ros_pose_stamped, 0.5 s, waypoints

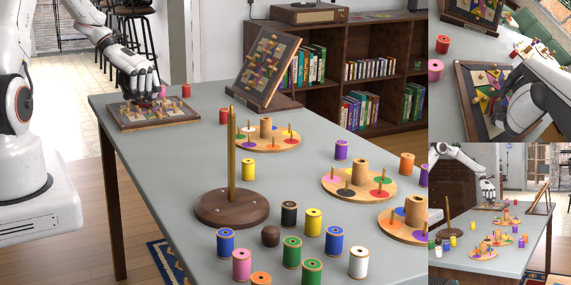R 470 438 790, 4 -4 -100, 68 -73 6, 0, tips 24 51 154, 26 79 157, 9 64 89, -15 61 80, -31 60 72. Base. Camera 75 -1003 1246, 38 85 -37, 91 -41 -1
pose: {position: {x: 0.4701, y: 0.4383, z: 0.7895}, orientation: {x: 0.929, y: 0.368, z: 0.009, w: 0.026}}
gripper: {position: 0.0000}
thumb: {thumb_x: 0.0244, thumb_y: 0.0509, thumb_z: 0.1539}
index: {index_x: 0.0261, index_y: 0.0790, index_z: 0.1565}
middle: {middle_x: 0.0094, middle_y: 0.0644, middle_z: 0.0889}
ring: {ring_x: -0.0147, ring_y: 0.0611, ring_z: 0.0796}
little: {little_x: -0.0312, little_y: 0.0600, little_z: 0.0723}
base: {forward: 0.0000, left: 0.0000, turn_left: 0.000}

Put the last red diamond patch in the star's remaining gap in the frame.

pose: {position: {x: 0.4700, y: 0.4375, z: 0.7806}, orientation: {x: 0.930, y: 0.367, z: 0.010, w: 0.026}}
gripper: {position: 0.0002}
thumb: {thumb_x: 0.0246, thumb_y: 0.0563, thumb_z: 0.1519}
index: {index_x: 0.0264, index_y: 0.0740, index_z: 0.1541}
middle: {middle_x: 0.0094, middle_y: 0.0644, middle_z: 0.0888}
ring: {ring_x: -0.0150, ring_y: 0.0616, ring_z: 0.0793}
little: {little_x: -0.0305, little_y: 0.0599, little_z: 0.0723}
base: {forward: 0.0000, left: -0.0001, turn_left: 0.000}
